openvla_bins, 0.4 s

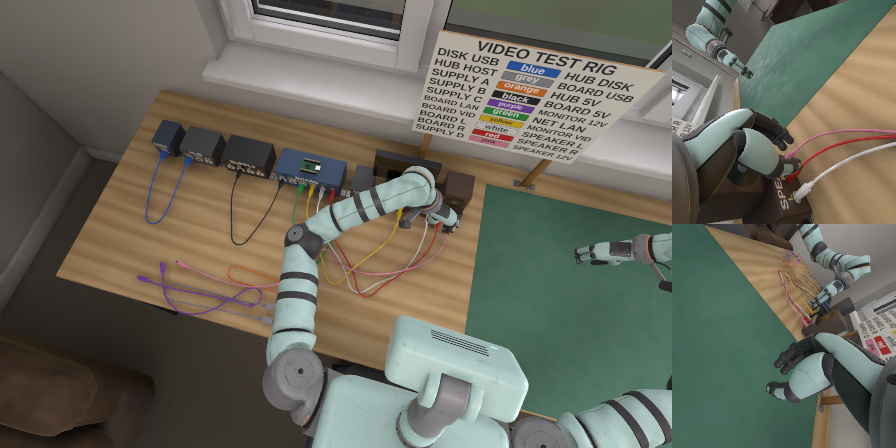R 630 92 957, 3 32 95, -97 -23 11, 20, tips 13 23 104, 20 56 105, 6 56 106. L 272 8 1012, 3 33 95, -96 -24 11, 20, tips 12 -23 105, 20 -56 106, 5 -56 105. Base. Camera 1792, -1 -38 -93

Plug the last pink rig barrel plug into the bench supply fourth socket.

127 128 128 128 128 128 63 128 128 128 128 128 128 128 128 128 128 128 128 128 128 128 63 128 128 128 128 128 128 128 128 128 125 213 128
